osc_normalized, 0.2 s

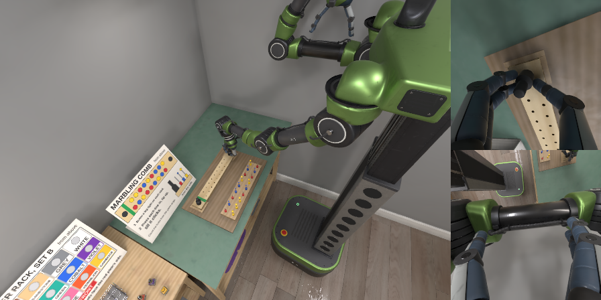R 260 -220 1526, 0 0 -100, 100 0 0, 126, tips 0 -75 146, 12 74 147, -12 74 147. L 621 69 852, 19 -7 -98, -93 31 -20, 22, tips 0 20 145, 12 -21 147, -12 -17 146. Base. Camera 77 759 1898, 42 -50 -76, -83 -55 -9

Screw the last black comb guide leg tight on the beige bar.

[0.000, 0.000, 0.000, 0.000, 0.000, 0.000, -1.00, 0.000, 0.000, 0.000, 0.000, 0.000, 0.000, 0.000, 0.000, 0.000, 0.000, 0.000, 0.000, 0.000, 0.000, 0.000, 0.49, 0.000, 0.028, 0.000, 0.000, -0.020, -0.002, 0.000, -0.043, 0.001, 0.000, 0.000, 0.000]
